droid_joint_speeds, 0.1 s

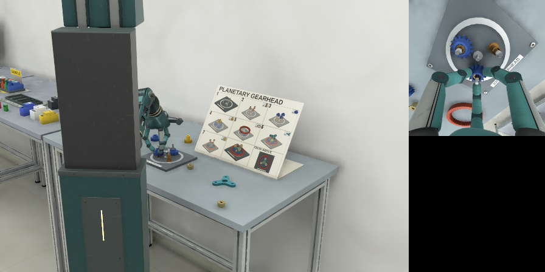R joints 8 2 123 -18 -89 -157, 415 -85 48, 0 -1 -100, -80 60 0, 27, tips 0 -20 152, 20 11 153, -20 12 153. Torso joints 710. Base. Camera -1356 -342 745, 94 4 -34, 4 -100 1

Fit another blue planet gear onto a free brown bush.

[0.00, -0.03, -0.06, 0.00, 0.08, 0.03, 0.92, 0.000, 0.000, 0.000, 0.000, 0.000, 0.000, 0.000, 0.000, 0.000, 0.000, 0.000, 0.000, 0.00]
